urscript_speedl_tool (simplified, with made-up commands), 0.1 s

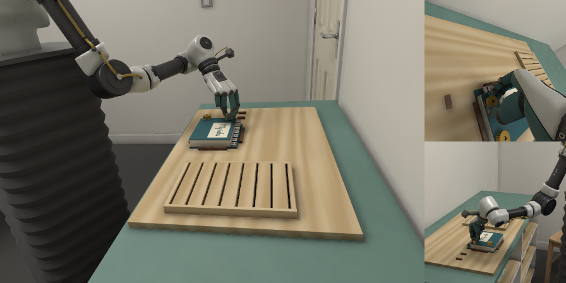R 23 338 918, 1 100 0, 56 0 -83, 18, tips 16 29 124, 23 61 125, 6 62 125, -10 43 56, -22 42 51. Base. Camera 404, -4 43 90, 100 9 0

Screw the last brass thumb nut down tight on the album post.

speedl(in_tool([0.000, 0.003, 0.000, 0.00, 0.02, -0.12]), a=5)
rq_move(247)
set_thumb([-0.008, -0.045, 0.012])
set_index([0.000, 0.025, 0.004])
set_middle([0.001, 0.026, 0.010])
set_ring([0.000, 0.000, 0.000])
set_little([0.000, 0.000, 0.000])
set_base([0.000, 0.000, 0.00])
